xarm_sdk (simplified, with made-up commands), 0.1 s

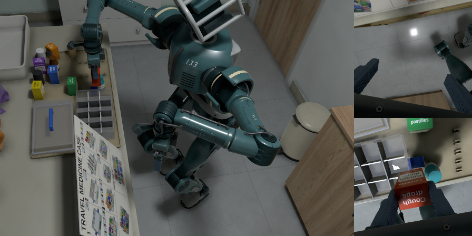R 372 -255 957, 0 -1 -100, -39 -92 1, 47. L 381 268 1021, 0 0 -100, -72 -69 0, 110. Base. Camera 783 780 2008, -42 -48 -77, -82 57 9
right.set_servo_cartesian([372.1, -254.9, 956.7, 179.6, -0.3, -22.8])
right.set_gripper_position(362)
left.set_servo_cartesian([381.0, 268.5, 1021.3, -180.0, 0.1, -46.1])
left.set_gripper_position(850)
base.move(0.0, 0.0, 0.0)

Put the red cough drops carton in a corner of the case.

right.set_servo_cartesian([363.6, -219.3, 953.4, 179.9, 0.2, -24.0])
right.set_gripper_position(341)
left.set_servo_cartesian([381.1, 268.5, 1021.6, -180.0, 0.1, -46.1])
